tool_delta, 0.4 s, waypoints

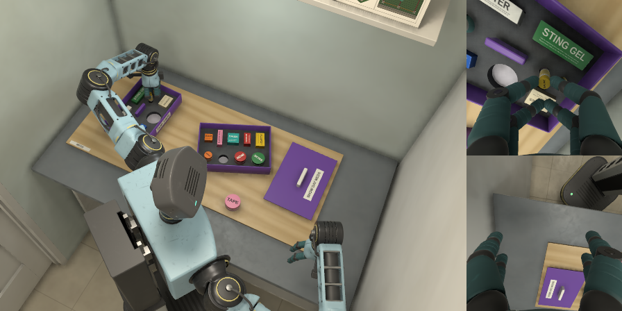R 287 1355 445, 0 100 0, -96 0 27, 112, tips 19 -66 131, 19 66 131, -19 66 131, -19 -66 131. L -267 1470 1161, 1 100 -1, -3 1 100, 12, tips 19 14 130, 19 -14 131, -19 -6 128, -19 7 128. Base. Camera 1555, 3 86 51, 100 -3 0

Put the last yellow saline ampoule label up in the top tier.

R500500500 L501500521500500500488t500493497i500512495m500503498r500497498 B500500500
